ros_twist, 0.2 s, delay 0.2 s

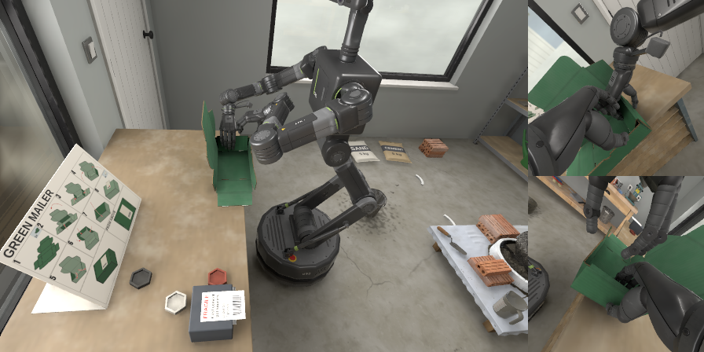R 425 -78 849, 0 19 -98, -1 98 19, 42, tips 15 24 124, 21 81 125, 4 81 125, -12 80 122, -27 79 109. L 349 -61 935, 21 -5 -98, -95 23 -22, 50, tips 15 -13 124, 21 -77 126, 4 -80 125, -12 -81 122, -27 -83 109. Base. Camera 448 1030 1624, -13 -74 -66, -99 10 9

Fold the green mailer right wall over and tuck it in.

right_twist: {linear: {x: 0.001, y: 0.002, z: 0.004}, angular: {x: 0.07, y: -0.06, z: 0.00}}
right_gripper: {position: 0.064}
right_thumb: {thumb_x: -0.001, thumb_y: -0.046, thumb_z: 0.001}
right_index: {index_x: 0.000, index_y: 0.010, index_z: 0.000}
right_middle: {middle_x: 0.000, middle_y: 0.009, middle_z: 0.000}
right_ring: {ring_x: 0.000, ring_y: 0.000, ring_z: 0.000}
right_little: {little_x: 0.000, little_y: 0.007, little_z: 0.000}
left_twist: {linear: {x: 0.069, y: 0.087, z: 0.173}, angular: {x: -0.02, y: -0.08, z: 0.18}}
left_gripper: {position: 0.052}
left_thumb: {thumb_x: 0.000, thumb_y: 0.000, thumb_z: 0.000}
left_index: {index_x: 0.000, index_y: 0.000, index_z: 0.000}
left_middle: {middle_x: 0.000, middle_y: 0.000, middle_z: 0.000}
left_ring: {ring_x: 0.000, ring_y: 0.000, ring_z: 0.000}
left_little: {little_x: 0.000, little_y: 0.000, little_z: 0.000}
cmd_vel: {linear: {x: 0.000, y: 0.000}, angular: {z: 0.00}}
